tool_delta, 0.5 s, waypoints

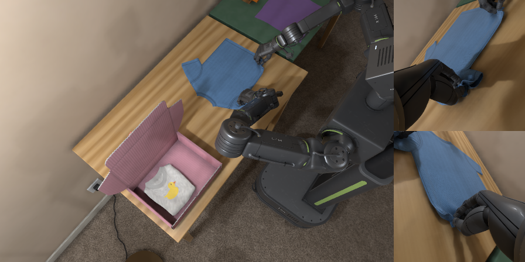R 262 1103 824, 0 100 0, -100 0 2, 0, tips 15 39 101, 18 49 104, 4 49 104, -10 46 103, -24 48 92. L 182 1103 610, 0 100 0, 59 0 -81, 0, tips 14 -42 99, 16 -52 105, 4 -48 103, -10 -47 102, -24 -49 92. Base. Camera 1116, -4 92 40, 100 4 0

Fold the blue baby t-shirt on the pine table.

R500502503500500500500t504529481i499480490m500488495r500498500l501498500 L499497504499500500500t504476484i501523490m500508497r500503500l500502500 B500500500
